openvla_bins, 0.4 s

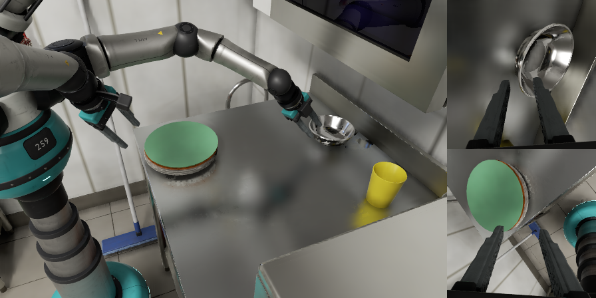R -225 -38 778, 23 43 87, -39 87 -32, 50. L 278 -63 1015, 59 50 64, 61 -79 6, 32. Camera 660, 0 -78 -62

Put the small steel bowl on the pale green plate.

128 128 128 128 128 128 158 145 141 144 128 129 127 103
